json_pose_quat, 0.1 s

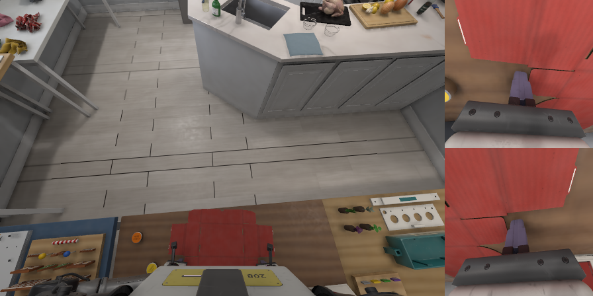R -64 -206 12, 0 4 -100, 6 -100 -4, 0. L -57 213 13, 0 -4 -100, -8 -100 4, 0. Base. Head 0 69. Camera 216 0 922, 36 0 -93, 0 -100 0
{"right": {"position": [-0.064, -0.206, 0.012], "rotation": [0.020, -0.999, -0.028, 0.000], "gripper": 0.000}, "left": {"position": [-0.057, 0.213, 0.013], "rotation": [0.019, 0.999, -0.042, 0.000], "gripper": 0.000}, "base": [0.000, 0.000, 0.000], "head": [0.002, 1.199]}

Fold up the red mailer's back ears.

{"right": {"position": [-0.065, -0.199, 0.012], "rotation": [0.023, -0.999, -0.028, 0.001]}, "left": {"position": [-0.058, 0.206, 0.012], "rotation": [0.022, 0.999, -0.042, 0.001]}}
